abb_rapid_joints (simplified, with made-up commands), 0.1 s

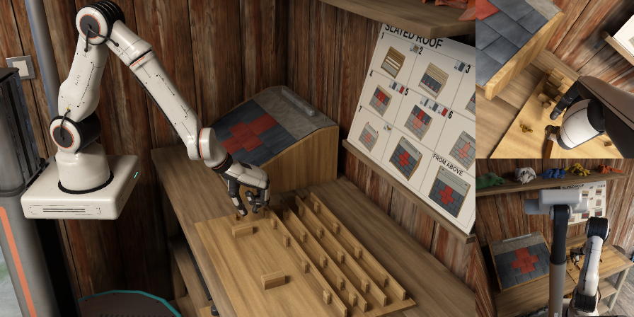R joints 16 19 127 76 26 -121, 578 -41 70, 1 0 -100, 92 38 1, 4, tips 21 48 176, 22 84 178, 9 62 106, -14 57 94, -30 56 85. Torso joints 575. Base. Camera 689 -1356 928, -9 88 -46, 100 8 -4
MoveAbsJ [15.9,18.9,126.9,76.1,26.0,-120.8], v10, fine, tool0;
g_MoveTo 3.6;
Set_thumb [20.9,48.2,176.3];
Set_index [22.3,84.3,178.3];
Set_middle [8.9,62.0,105.8];
Set_ring [-14.3,57.2,93.6];
Set_little [-30.4,55.5,84.8];
Set_torso [575.2];
Set_base [0.0,0.0,0.0];

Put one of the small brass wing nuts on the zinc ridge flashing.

MoveAbsJ [15.9,17.0,131.1,80.3,26.7,-127.1], v200, fine, tool0;
g_MoveTo 4.5;
Set_thumb [20.8,47.4,177.1];
Set_index [21.7,84.8,178.5];
Set_middle [8.8,61.8,105.3];
Set_ring [-14.4,57.2,94.0];
Set_little [-30.0,55.5,84.8];
Set_base [-0.1,0.1,0.0];
